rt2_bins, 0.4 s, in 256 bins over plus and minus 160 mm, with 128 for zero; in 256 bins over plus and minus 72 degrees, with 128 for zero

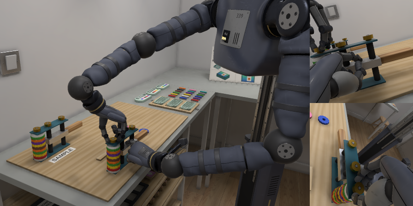R 507 -39 993, 0 0 -100, -97 -23 0, 21, tips 15 28 124, 24 64 125, 7 64 126, -10 40 66, -21 39 59. L 416 -58 893, 4 -69 -72, -64 54 -54, 0, tips 33 -78 94, 29 -110 122, 6 -40 64, -10 -37 59, -22 -38 54. Camera 623 767 1423, -29 -89 -35, -96 29 4

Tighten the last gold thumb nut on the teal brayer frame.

0 128 128 128 128 128 80 247 129 136 125 127 126 127 127 124 126 128 128 126 128 128 126 128 128 128 128 128 128 255 128 128 128 128 128 128 128 128 128 128 128 128 128 128 128
